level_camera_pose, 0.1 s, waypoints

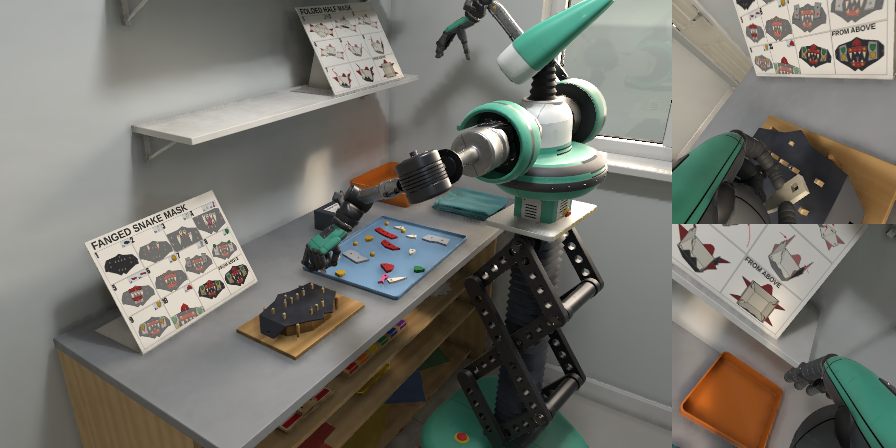R 405 257 2050, 0 100 0, -78 0 62, 96, tips 15 -12 123, 21 106 124, 4 106 125, -13 107 122, -28 104 102. L -54 718 1334, 0 100 0, 92 0 40, 5, tips 18 -33 106, 18 -60 108, 6 -45 63, -11 -43 56, -22 -42 51. Base. Camera 827, -1 40 92, 100 2 0
R601564763500600500422500562096t500500500i500500500m500500500r500500500l500500500 L486679583500600500592500540005t500500500i500500500m500500500r500500500l500500500 B500500500

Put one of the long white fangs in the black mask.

R601564762500600500422500563096 L479680574499600499583501555000t501495498i501505498r501501500
